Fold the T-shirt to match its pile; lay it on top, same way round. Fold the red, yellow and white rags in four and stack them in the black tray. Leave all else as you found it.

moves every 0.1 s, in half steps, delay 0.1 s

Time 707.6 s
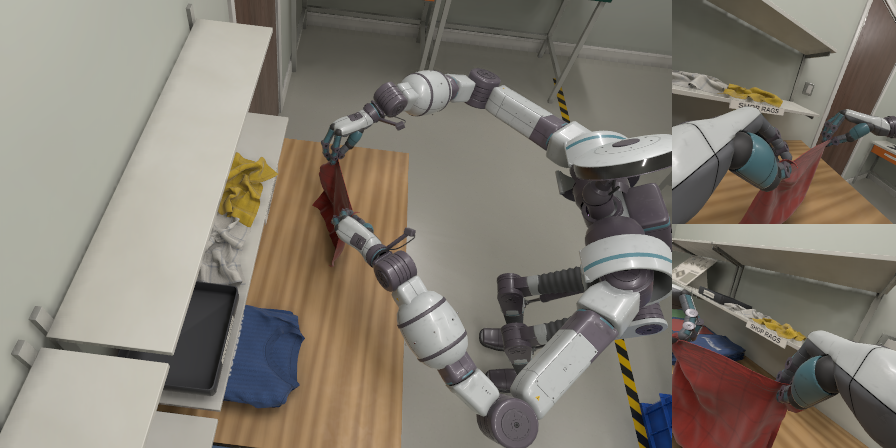C553 R523788527465586463416454472000t520550654i533561655m506562655e653783617 L537789469503559581593528476000t522447650i531429653m506431653e628803335

R548548515499500504500 L544546512486520515500e510508494
R546546512 L546544514486520515500
R546548512500500502500 L546544512486518515500
R544546512501500504500 L542546512488518516500
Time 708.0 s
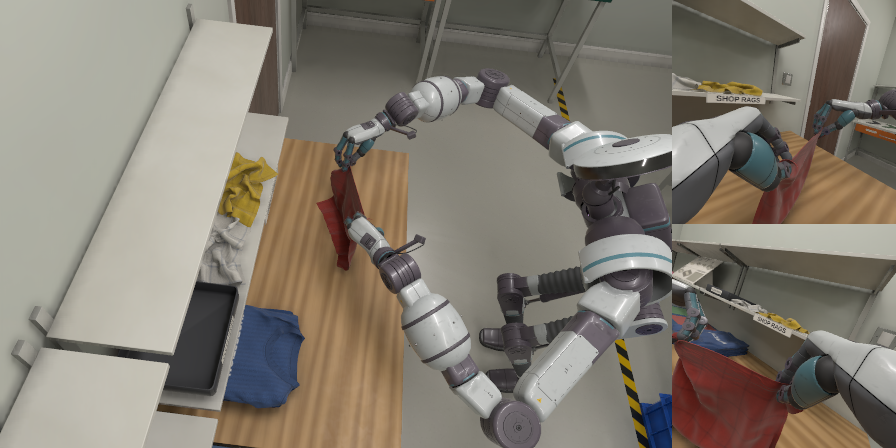C553 R534800530462585463417451473000t520550654i533561655m506562655e667788625 L548800472507569572583536458000t522447650i531429653m506430653e630806333

R544544512501500504500 L542544512490516516500
R542544512499500504500 L543542510490514516500
R543546510499500504500 L545542510492514519500
R545546510 L544544512493514521500
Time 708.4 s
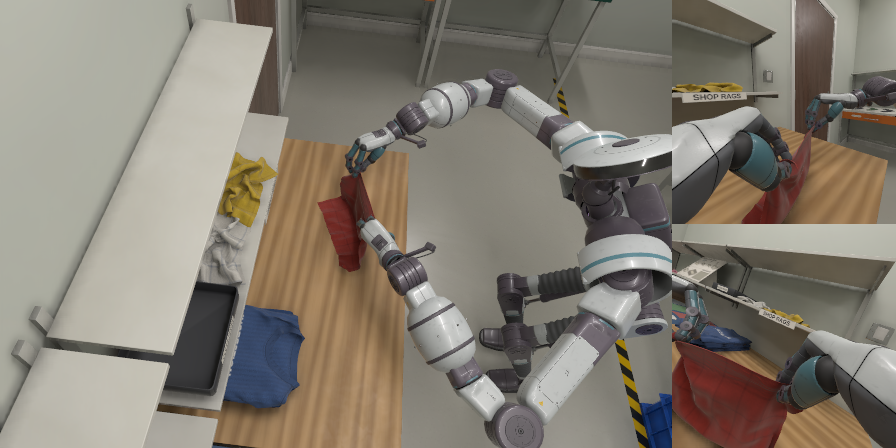C553 R544809533458583464419448473000t520550654i533561655m506562655e677792629 L558809475505574567573543447000t523447650i531429653m506430653e634809332

R544546512499500504500 L544546512493514521500
R542544512501500504500 L544542512493514523500e517510489
R542544512501500504500 L543542510493514523500e517508487
R541542509499502504500 L543540510495512521500e516510491
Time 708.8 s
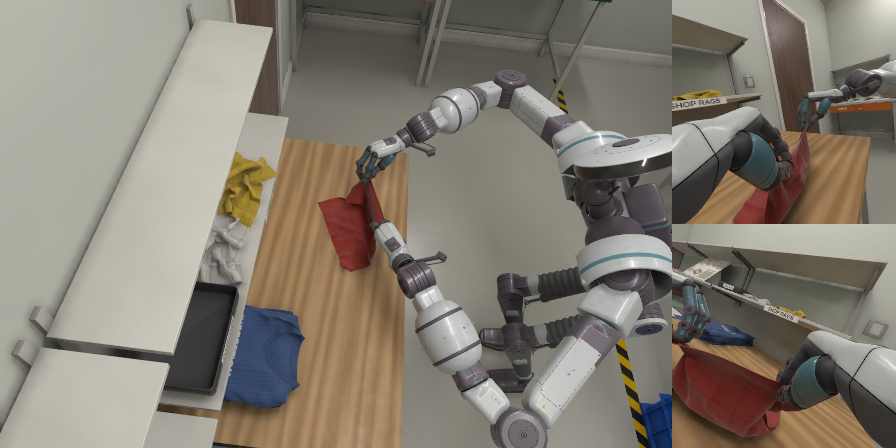C553 R553819535456582464421445473000t520550654i533561655m506562655e688794633 L567819477498578562559551437000t523447650i531429653m506430653e638812330

R539542509499500504500 L541542509498512520500
R537538510501500504500 L539538509498512520500
R535538510 L535536508498510518500
R531534507500500502500 L533534507498508518500
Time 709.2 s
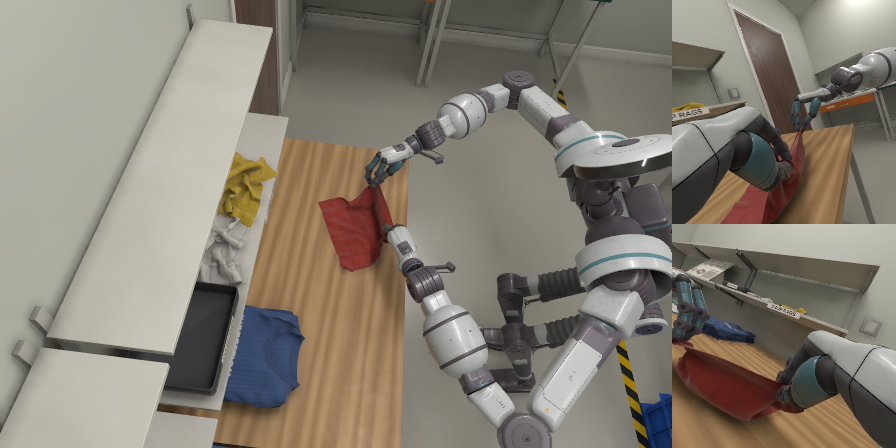C553 R561827537453581464422443474000t520550654i533561655m506562655e697796634 L575827479491579561545558432000t523447650i531429653m506431653e642815328

R529532509499500504500 L532534505500506516500
R529532509499500504500 L530530505501506515500
R527530506499500504500e532504505 L528528504499506512500
R525528508 L528528504499506512500
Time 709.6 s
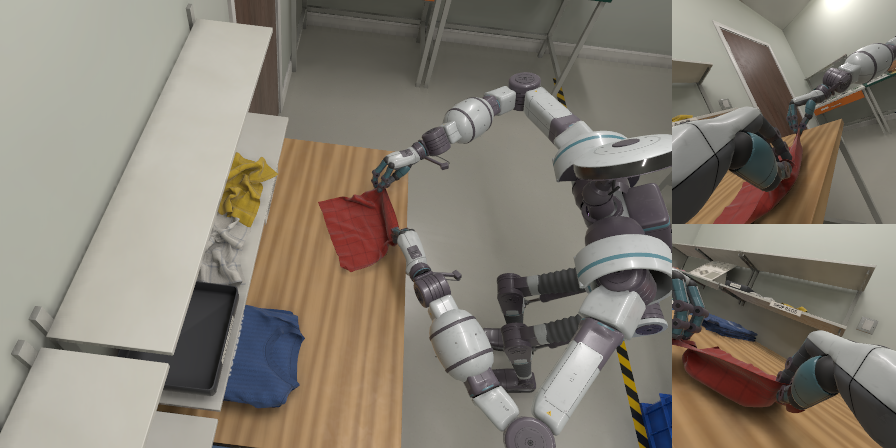C553 R567834539450579464424441475000t520550654i533561655m506562655e704798635 L581834481485577561535562430000t523447650i531429653m506431653e645818327

R523526507502500502500 L528528504501506513500
R523524507502502502500 L524524503501506513500
R519522506500502502500 L520520502502504511500
R515518505500500502500 L516518502501504506500
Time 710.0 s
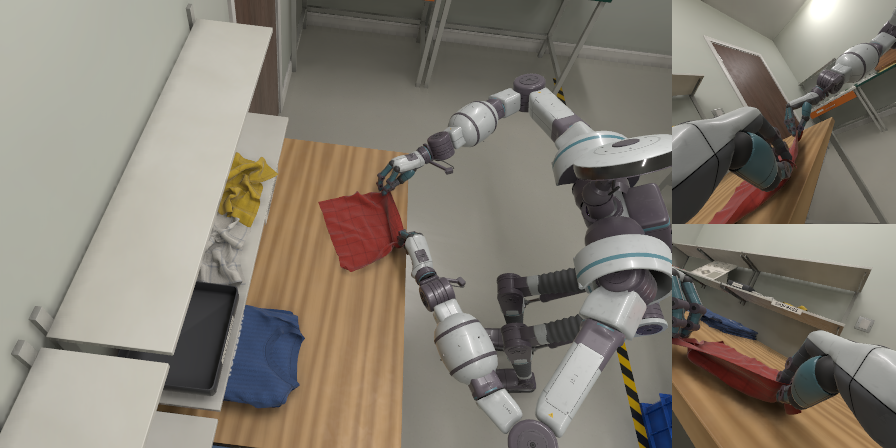C553 R572839540449578465424439475000t520550654i533561655m506562655e710800635 L586839482480575563526566429000t523447650i531429654m506431653e648820325

R511514505 L512514503501502504500
R507510504500500502500 L506508501501502504500
L504504499
hold
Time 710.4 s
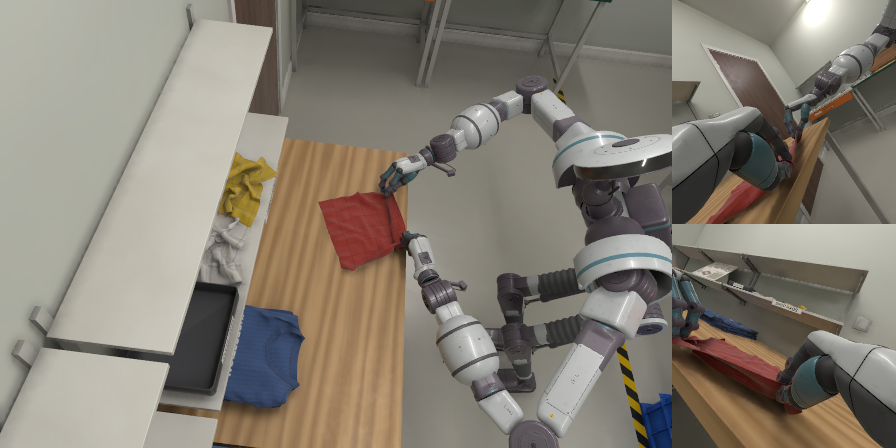C553 R574841541448577464425438475000t520550654i533561655m506562655e712802635 L588841482479574564523567429000t523447650i531429653m506431653e649820325

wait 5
Lt501487495i499511496m500504498
Lt501490497i499510497m500504499
Lt500491497i499509497m500503499
Lt500498500i499505499m500501500
Lt499507501i499499500m500497500
L500500498t499510502i499497501m500496501
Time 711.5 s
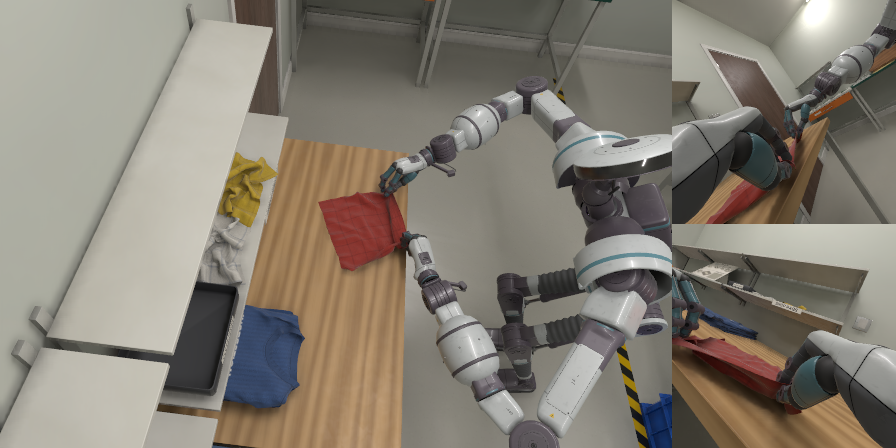C553 R573841541448577465425438475000t520550654i533561655m506562655e712802635 L588841482479574564523567429000t522450652i530429654m506429654e649820325

Lt499510502
Lt500506502
Lt500503500i500498500m500498500
hold
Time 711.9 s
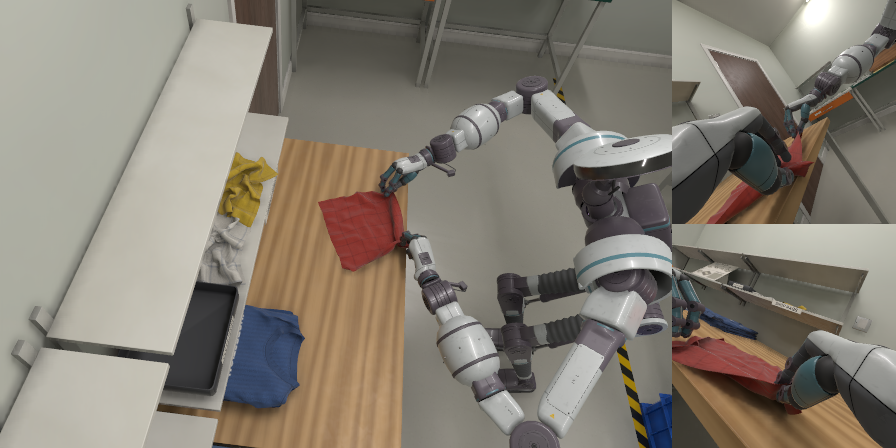C553 R574841541448577464425438475000t520550654i533561655m506562655e712802635 L588841482479574563523567429012t521459654i529426655m506426655e649820325

L500498500
hold
L500500498t500502500i500498500m500498500
L500500498
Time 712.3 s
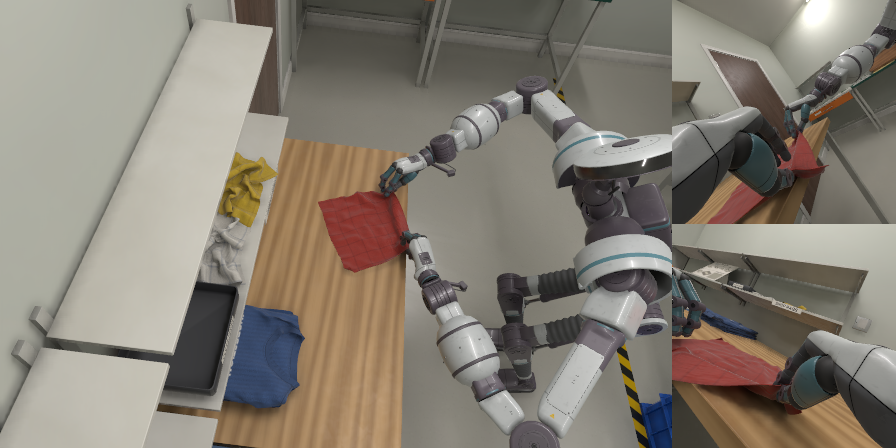C553 R574841541448577464425438475000t520550654i533561655m506562655e712802635 L588841482479574563523567429014t521459653i529425655m506425654e649820325

L500498498t500503500i500497500m500497500
L500498498
Lt500503500i500497500m500497500
L502498498i500497500
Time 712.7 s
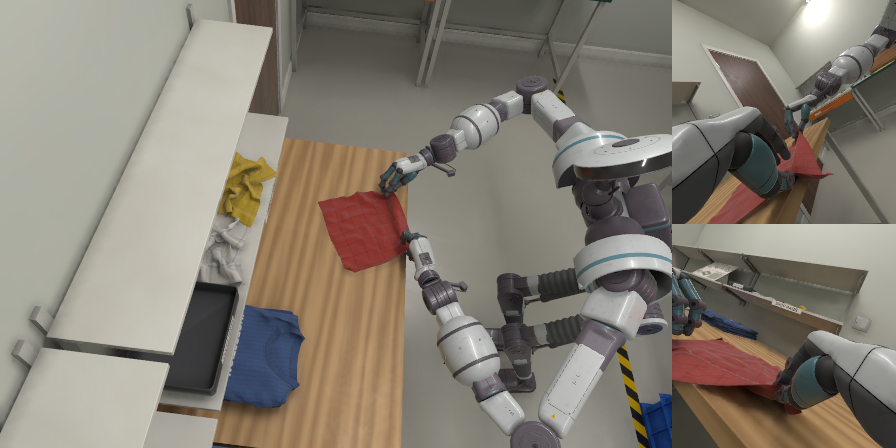C553 R574841541448577464425438475000t520550654i533561655m506562655e712802635 L588841481479574563523567429021t521463653i530422655m506421654e649819324

L503498497t500503500i500497500m500497500
Lt500503500i500497500m500497500
L501498496t500503500i500497500m500497500
L501498494t501503500i500497500m500497500
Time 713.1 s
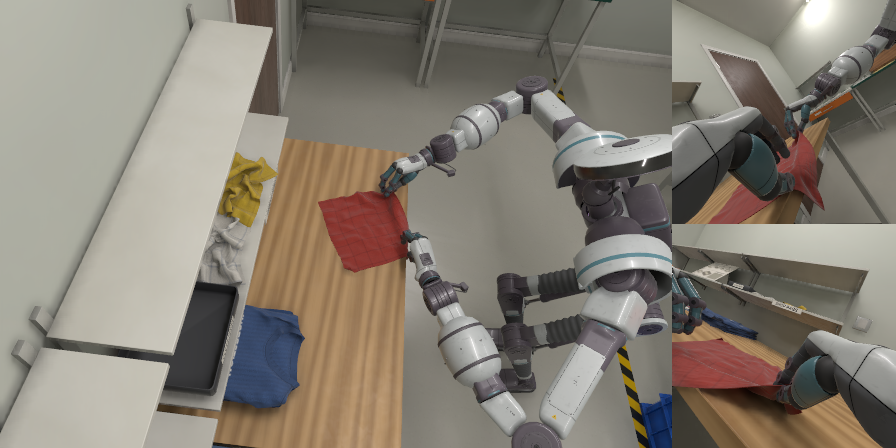C553 R574841541448577464425438475000t520550654i533561655m506562655e712802635 L589840480479574563523567429028t521466653i530418655m506418654e650818324

L505496489t501503500i500497500m500497500
L508492481t500503500i500497500m500497500
L509490471t500503500m500497500
L510488465t500503500i500497500m500497500e519460469
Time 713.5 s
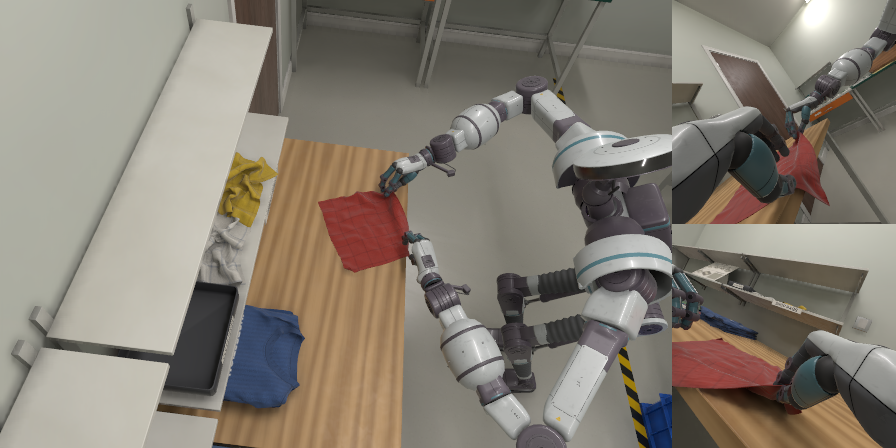C553 R573841541448577464425438475000t520550654i533561655m506562655e712802635 L590839477479574563523567429034t521469653i530415655m506415654e651816322

L512486466t500503500i500497500m500497500e521462470
L511484470t500503500i500497500m500497500e522472476
L507486479t500503500i500498500e516482483
L503484488i500498500m500498500
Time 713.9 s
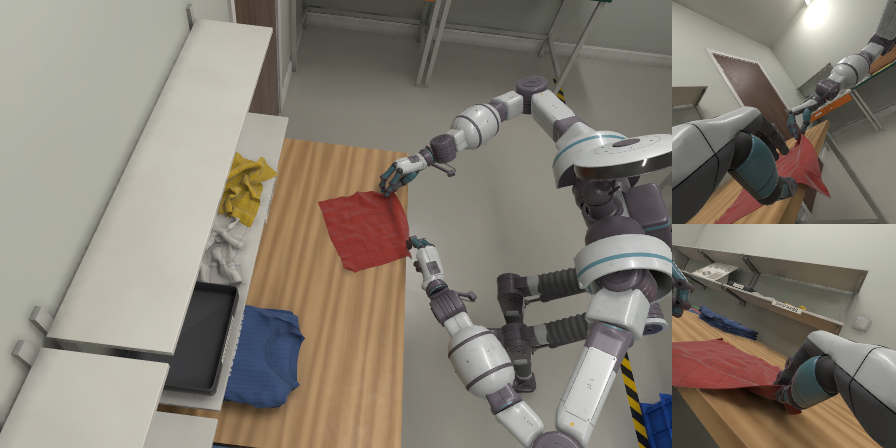C553 R574841541448577464425438475000t520550654i533561655m506562655e712802635 L592836470479574563523567429042t521473653i530411655m506411654e657808315

L501484496498498498500t500502500i500498500m500498500
L500484500
L500484502497496497500t500502500i500499500
L500484500495492497500e496492499
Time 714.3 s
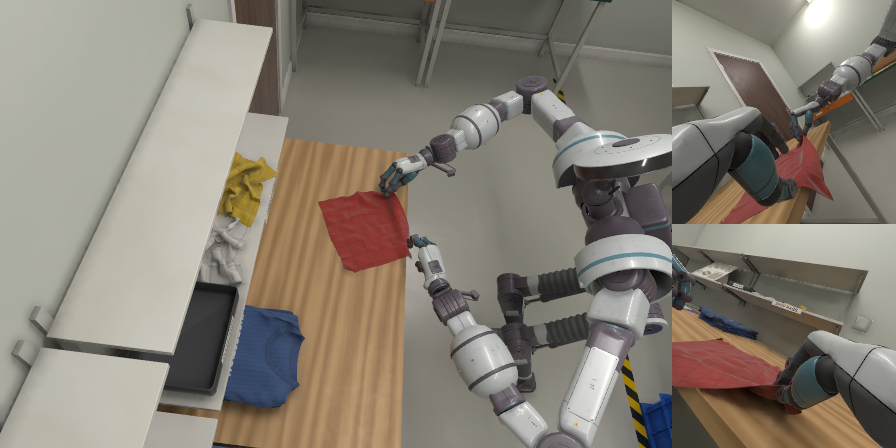C553 R574841541448577464425438475000t520550654i533561655m506562655e712802635 L592833469479575563525566429045t521474653i530409655m506409655e656806314

L498482502493490494500i500499500m500499500e496498501
L498480502493490494500
L496480501491488494500t500501501i500499500m500499500
L496480501490484492500i500499500m500499500
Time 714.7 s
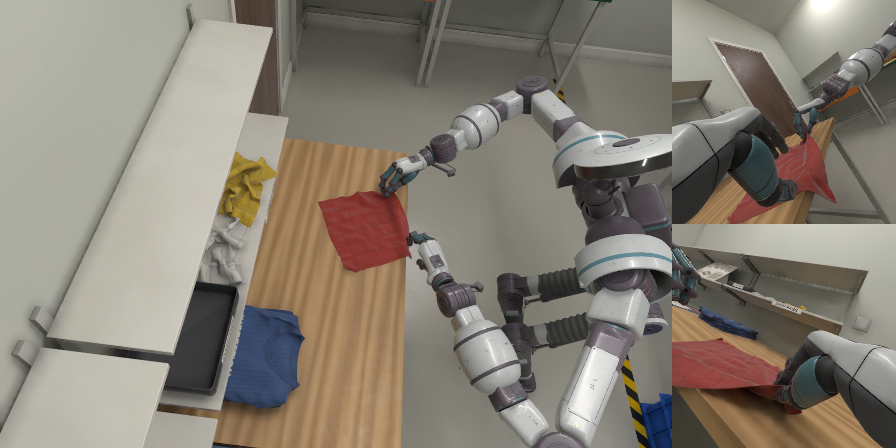C553 R574841541448577464425438475000t520550654i533561655m506562655e712802635 L592829469478580556534560428048t521476653i530408655m506408655e655807315

L495478503490484492500t500501500i500499500m500499500
L493478505488482491500i500499500
L493478505486480489500t501501500i500499500m500499500
L491478504486478489500i500499500
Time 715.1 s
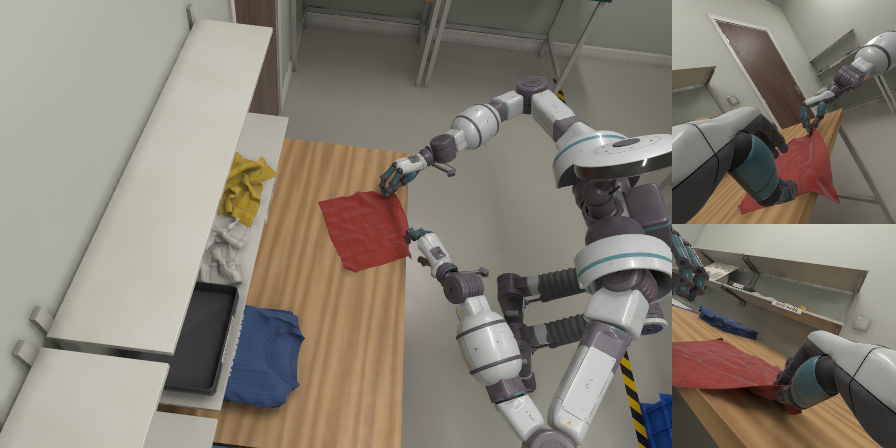C553 R574841541448577464425438475000t520550654i533561655m506562655e712802635 L591825470477585547546552428049t521477653i530407655m506407655e653810318

L491476504484478488500t500502500i500499500m500499500
L490476506482478488500t500501500i500499500m500499500
L487476505482476488500t500501500i500499500m500499500
L484476507481474485500t500501500i500499500m500499500
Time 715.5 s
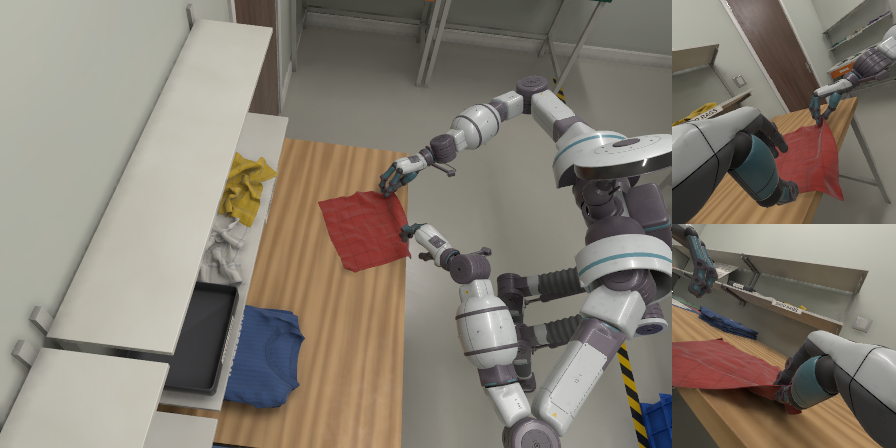C553 R574841541448578465425438475000t520550654i533561655m506562655e712802635 L588820470480593532565537433052t521478653i530406655m506406655e640812328

L482474506481472485500i500499500m500499500
L482474508479472485500t500501500i500499500
L482476508479472485500t500501500i500499500m500499500
L482478508480474487500
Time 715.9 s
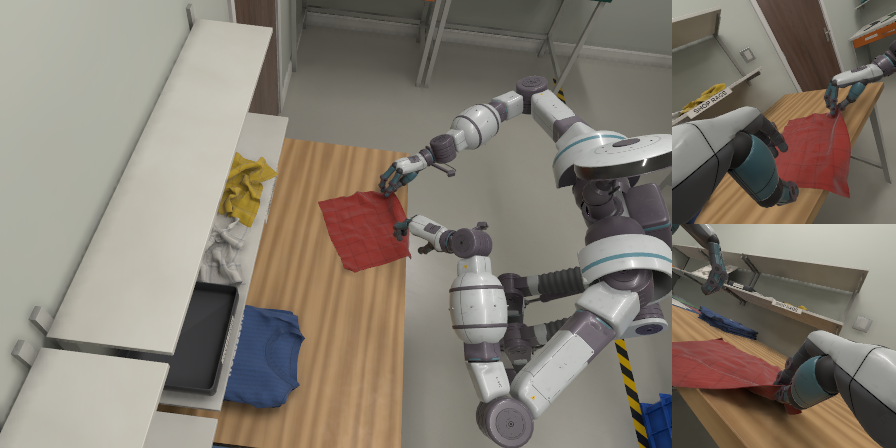C553 R573841541448578465425438475000t520550654i533561655m506562655e712802635 L584815470486598515581520445054t521479653i530405655m506405655e625809341

L485482505482480488500
L489486504488486491500
L493492503491492496500e474478523
hold
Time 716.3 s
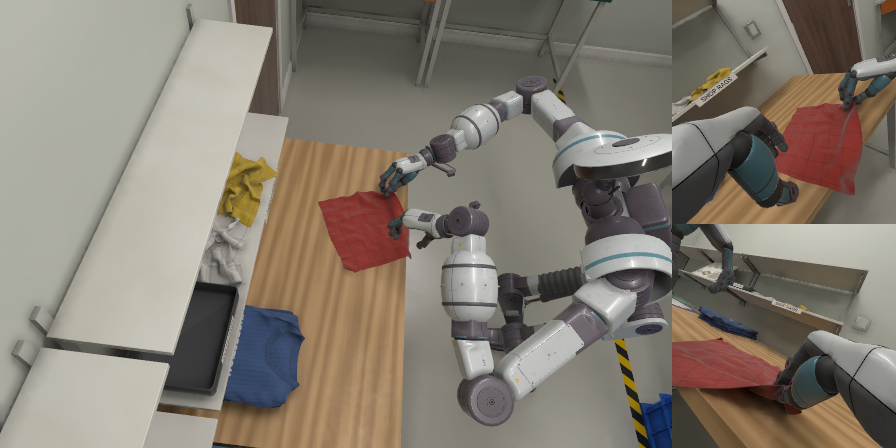C553 R573841541448578465425438475000t520550654i533561655m506562655e712802635 L582812471492600505588509453055t521480653i530404655m506404655e616805350

L500498502498498500500
L500500500
hold
L502506502t500502500i500498500m500499500
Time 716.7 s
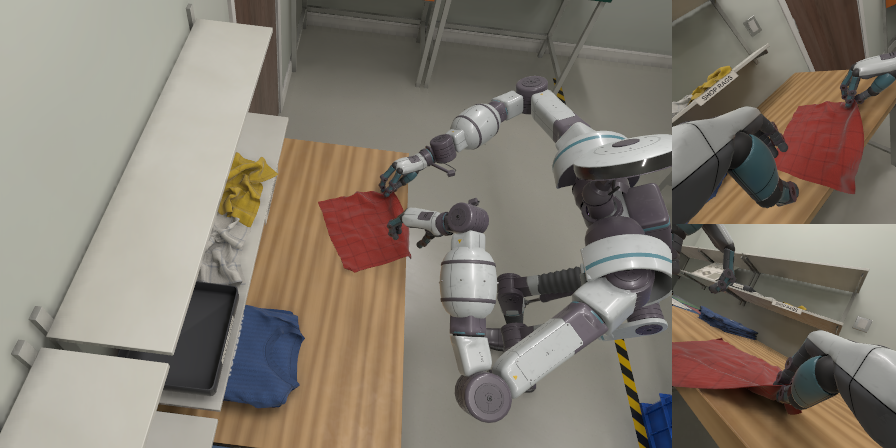C553 R574841541448577464425438475000t520550654i533561655m506562655e712802635 L582811471492600504588509454055t521480653i530404655m506404655e616804350

L503514507500498500500
L507524514502494500500t500503500i500497500m500497500
L510534521502490502500
L513542525502486502500t500502500i500498500m500497500
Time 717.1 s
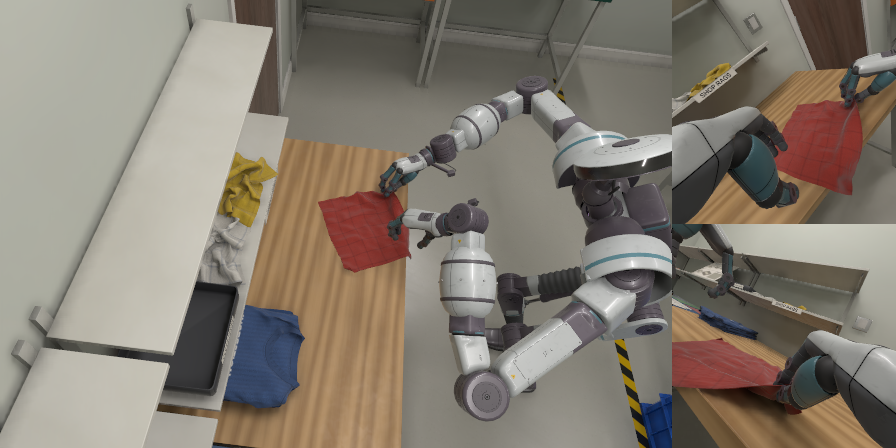C553 R574841541448577464425438475000t520550654i533561655m506562655e712802635 L583815473492600504590509457059t521482653i530402655m506402655e615806352

L514548528501484504500t500503500i500497500m500497500
L516552528501484506500
L516550528503486507500t500505500i500495500m500496500
L515548526502486509500t500502500i500498500m500498500e500532529
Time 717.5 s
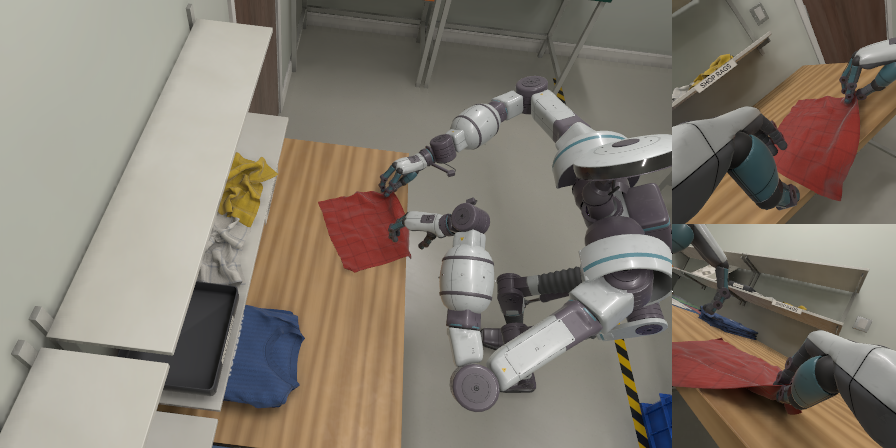C553 R574841541448578465425438475000t520550654i533561655m506562655e712802635 L586827480488599505594513469067t521485653i530398655m506398655e614816360

L514546522502486511500t501505500i500496500m500496500e500528527
L515544518502488511500t501502500i500499500m500498500
L513540513502488511500t500505500i500495500m500495500
L512536509504488511500t500502500i500498500m500498500
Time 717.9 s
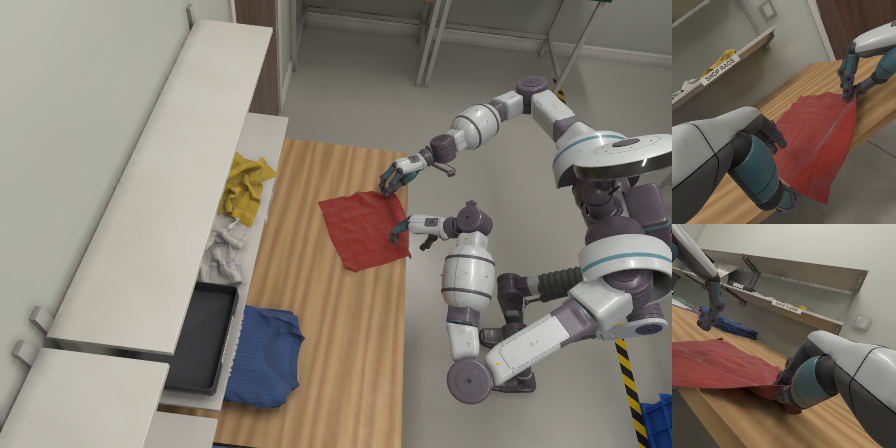C553 R574841541448577464425438475000t520550654i533561655m506562655e712802635 L588836484480598504595521478074t521489653i530395655m506395655e615822365

L511536505503490513500t500505500i500495500m500495500
L512536503502490517500t500502500i500498500m500498500
L512534503502490519500t500505500i500495500m500495500e511524507
L510532502503490523500t500503500i500498500m500498500e511522505
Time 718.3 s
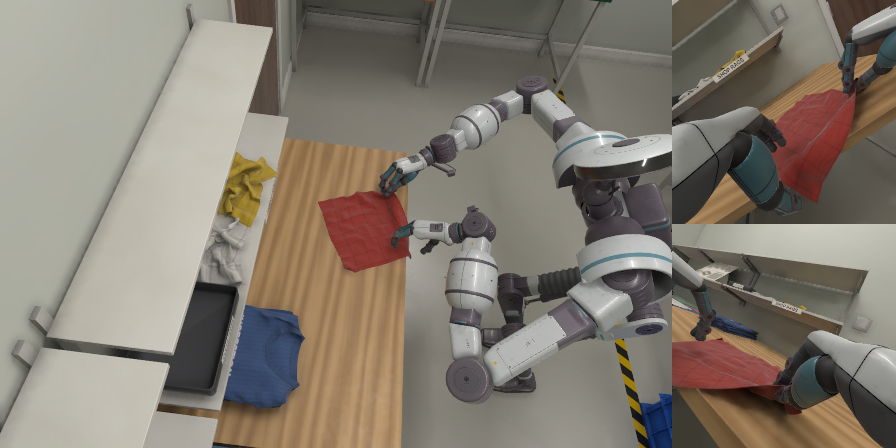C553 R574841541448578464425438475000t520550654i533561655m506562655e712802635 L591844484468595505594532487082t521493653i530390655m506390655e618829367

L510530500504490528500t500505500i500495500m500495500e513526505
L512530501503492531500t500503500i500498500m500498500e515528507
L512530501503492533500t500504500i500496500m500496500e514528509
L510528500501492533500t500503500e514526509
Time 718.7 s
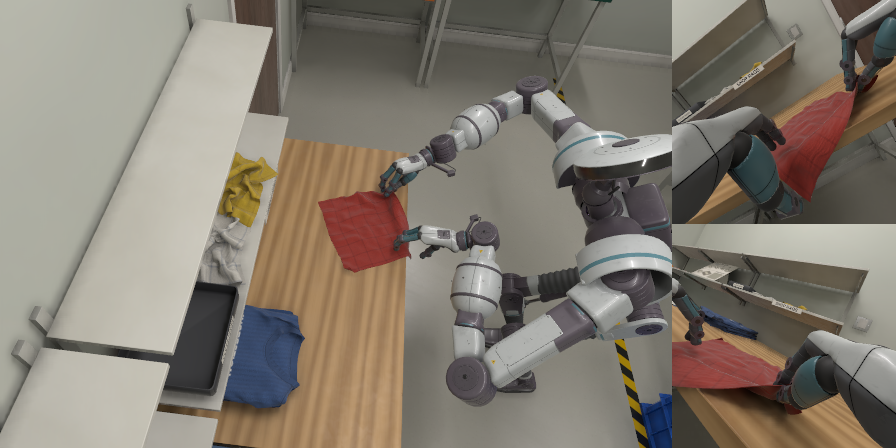C553 R574841541448577464425438475000t520550654i533561655m506562655e712802635 L592849485447585504585553494091t521498653i530386655m505386655e621835369

L510526500501494531500t500504500i500496500m500496500e521534509
L510524502503494531500t500503500i500497500m500497500e533546507
L512522501501496531500m500497500e542554503
L514518501501496533500t500502500i500498500e551558501
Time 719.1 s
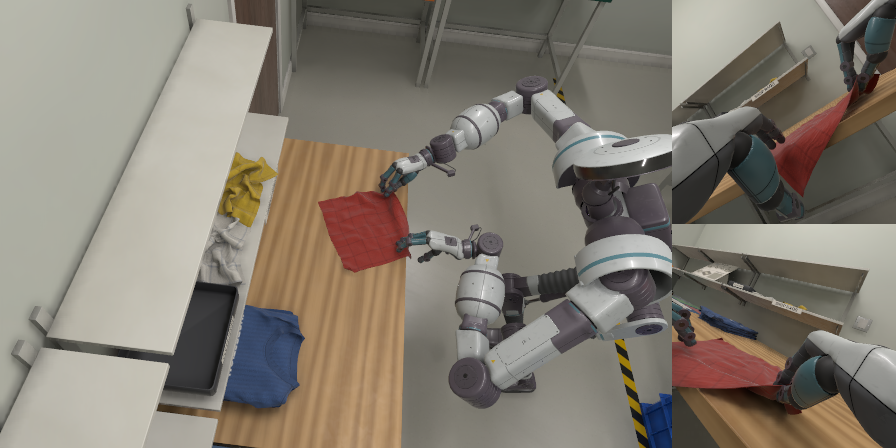C553 R573841541448577464425438475000t520550654i533561655m506562655e712802635 L594853485429570502570571498100t521502653i530382655m505382655e627844370

L516520504502496537500e564564500
L514520503502496537500m500499500e566562498
L512518503500498535500e560552497
L510514502500498529500t500501500i500499500m500499500e548540498
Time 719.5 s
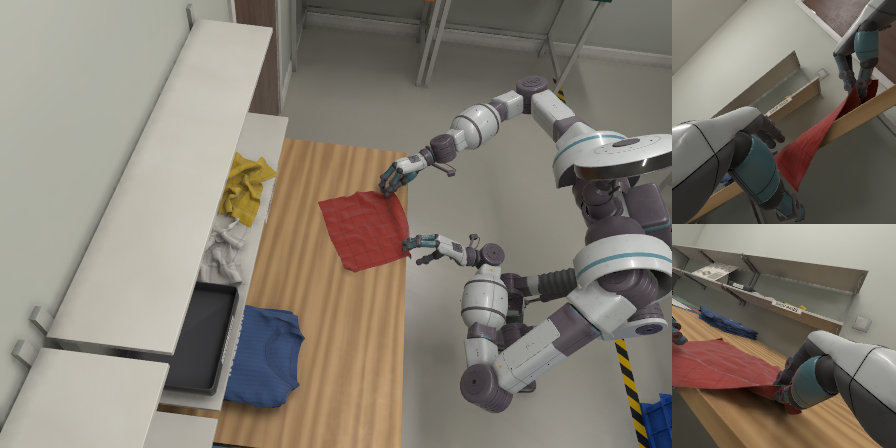C553 R574841541448577464425438475000t520550654i533561655m506562655e712802635 L596856485413550500550587500102t521504653i530381655m505381655e640856370

L508510502500498520500e534528502
L500506502499500512500e524518501
L491504504e518514500
L483500504e510508502
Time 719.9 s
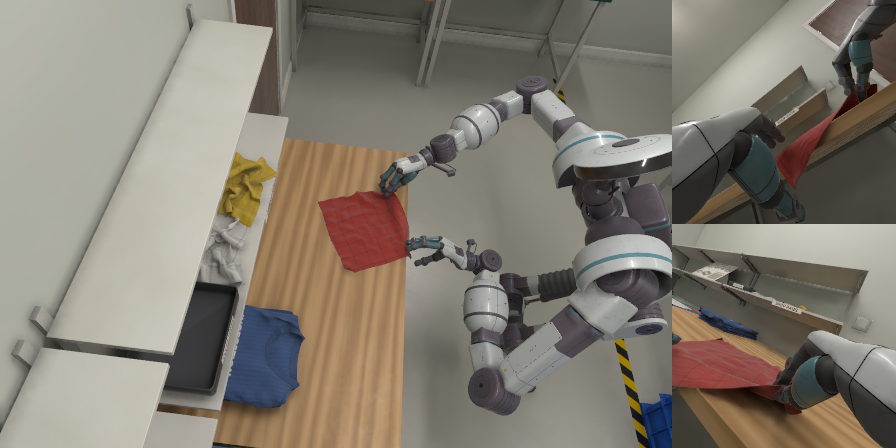C553 R574841541448577464425438475000t520550654i533561655m506562655e712802635 L596857486409540500540591500104t521504653i530380655m505380655e646861371

L476500505e499500504
L472500504e493494505
L470500504e489492504
L479500503
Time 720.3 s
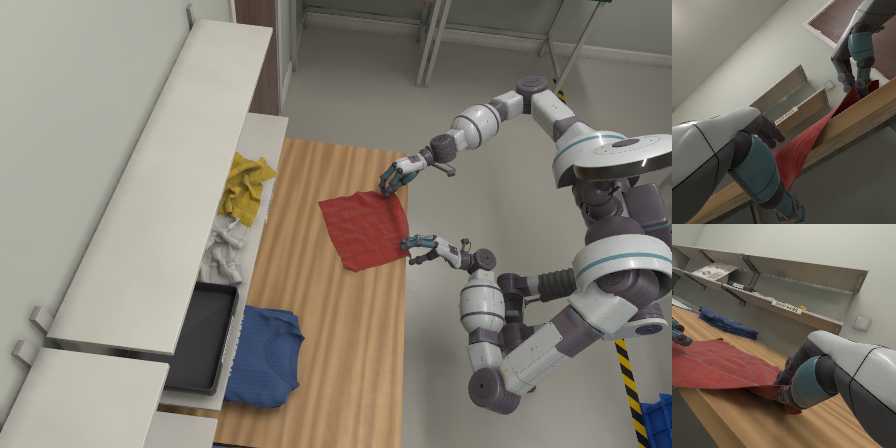C553 R574841541448577464425438475000t520550654i533561655m506562655e712802635 L591857487409540500540591500104t521504653i530380655m505380655e645860371

L489500502500500500500
hold
hold
L494500501
L489500502t500499500i500501500m500501500
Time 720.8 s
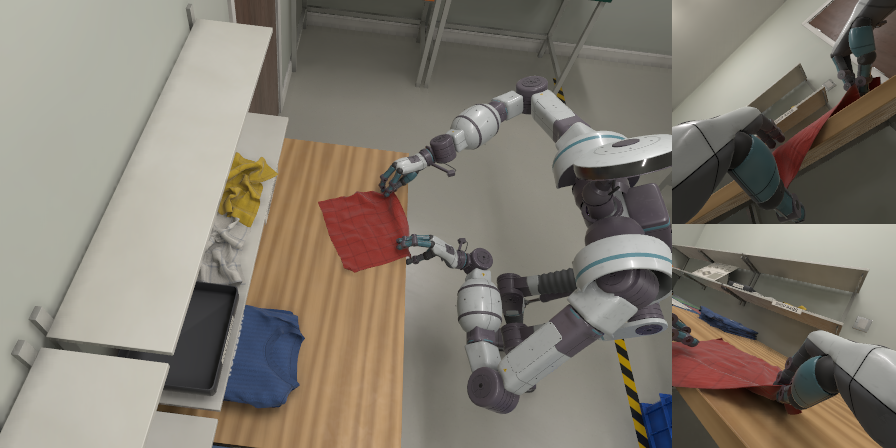C553 R574841541448577464425438475000t520550654i533561655m506562655e712802635 L589857487409540500540591500104t521504653i530380655m505380655e645860371

L491496502i499500500m501500500
L498494502t500495501i500503501m500502500
L502494500t500499500i500500499m500501500
L504496499t500497500i500503500m500504500
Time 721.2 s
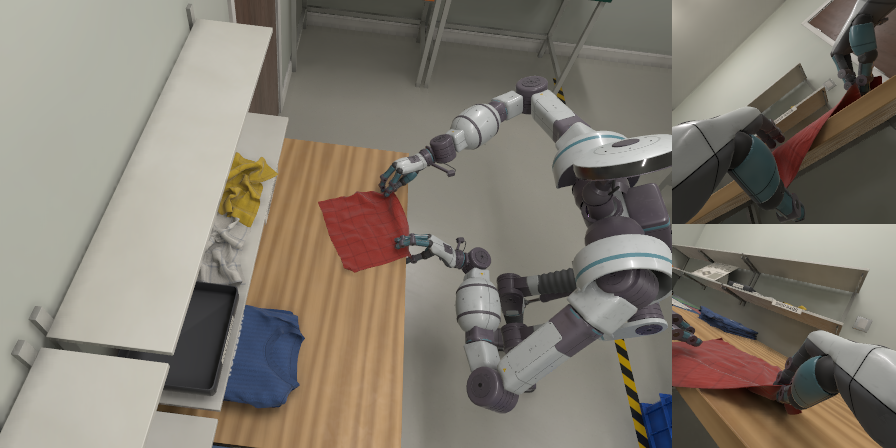C553 R574841541448577464425438475000t520550654i533561655m506562655e712802635 L588856487409540500540591500100t521502654i530381655m506381655e644860372

L502496498i500502499m500505499
L502496500t500497500i500505500m500505500
L502494500t500497500m500505500
L502494500t500496499i500505500m500505500
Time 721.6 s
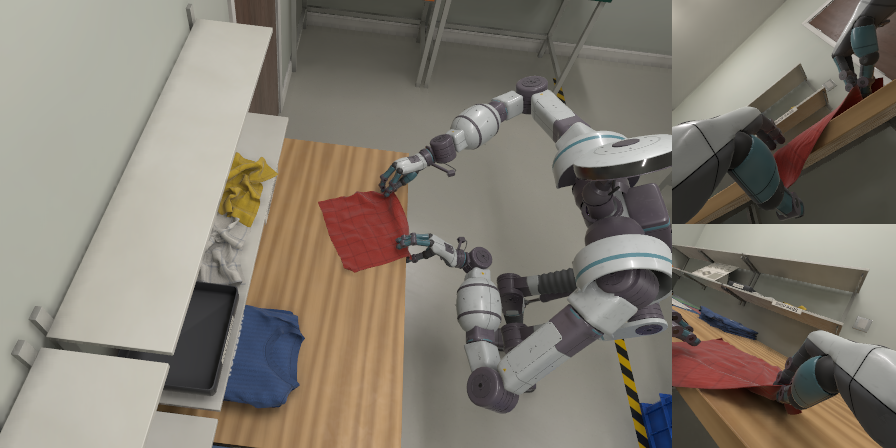C553 R574841541448577464425438475000t520550654i533561655m506562655e712802635 L588856487409540500540591500094t521500654i530384655m506386654e644860372

L502496498i500505500m500505500
L502496500t500497500i500505500m500505500
L502494500t500495500i500505500m500504500
L502494500t500494500i500505500m500505500
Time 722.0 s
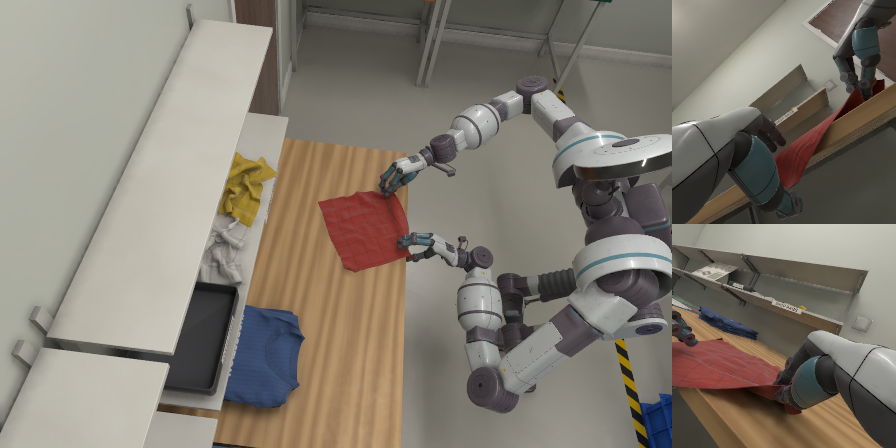C553 R574841541448577464425438475000t520550654i533561655m506562655e712802635 L589855487409540500540591500084t521496653i530391655m506392654e644860372

L504494499i500505500m500504500
Lt500495500i500505500m500505500
L502496500t500495500i500505500e493496503
L502496500t500495500i500505500m500504500
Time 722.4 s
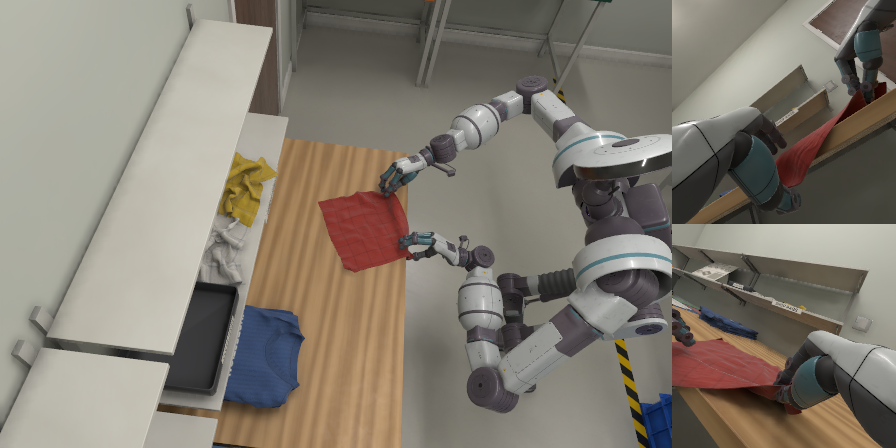C553 R574841541448577464425438475000t520550654i533561655m506562655e712802635 L590853487409541500541591500070t521489653i530397655m506398654e644860372

L502494500t500495500i500504500m500504500
L502494500t500495500i500505500m500505500
L502494500t500496500m500504500
L502496500t500496500i500505500m500504500
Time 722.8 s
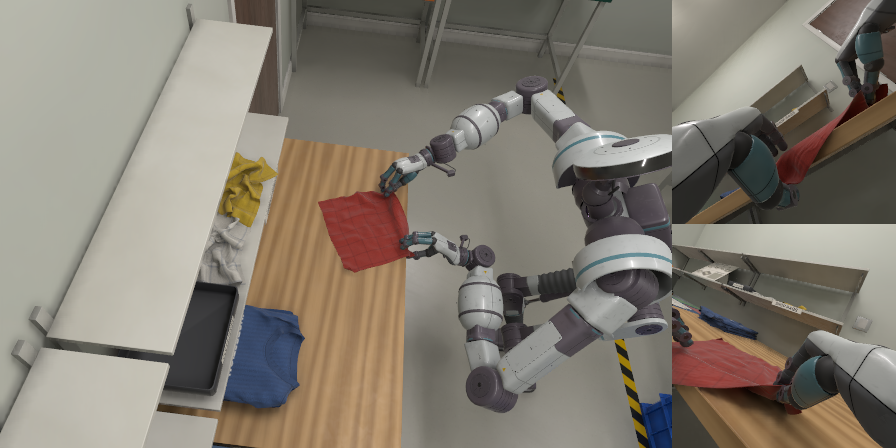C553 R574841541448577464425438475000t520550654i533561655m506562655e712802635 L590852487409540500540591500059t521483653i530403655m506403654e643859372

L502496500t500496500m500504500
L502494500t500496500i500504500m500504500
L504494499t500496500i500504500m500504500
L504496499t500496500i500505500m500504500
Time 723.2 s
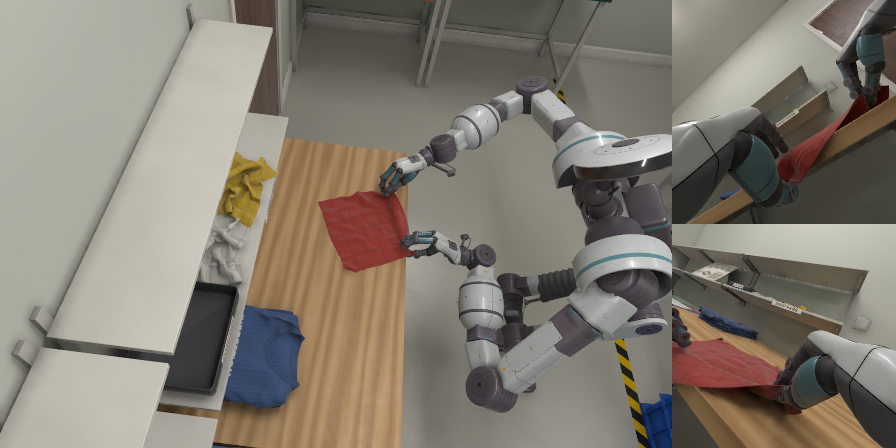C553 R574841541448577464425438475000t520550654i533561655m506562655e712802635 L590851487409540500540591500050t521478653i530408655m506408654e643860372

L502496500t500496500i500504500m500504500
L502494500t500496500i500504500m500504500
L502494500t500496500i500503500m500504500
L502496500t500496500i500504500m500504500
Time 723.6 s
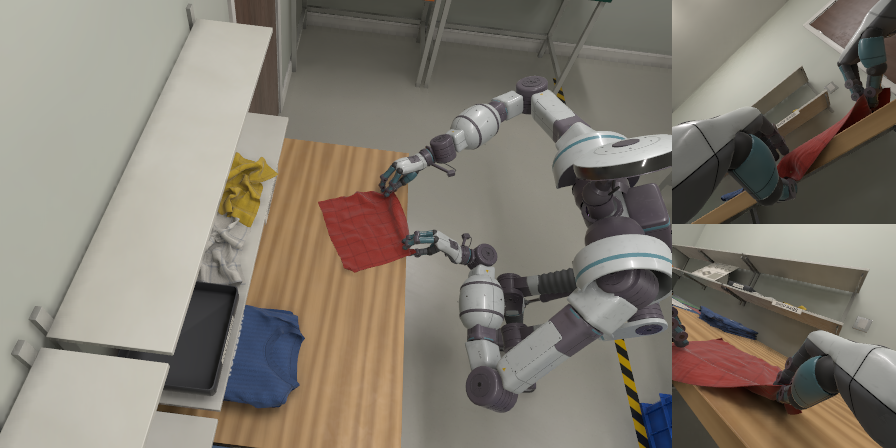C553 R574841541448577464425438475000t520550654i533561655m506562655e712802635 L591850487409540500540591500040t521474653i530413655m506413654e643860372

L502496500t500496500i500504500m500504500
L502496498t500496500i500505500m500504500
L502494498t500496500i500504500m500504500
L502494500t500496500i500504500m500504500
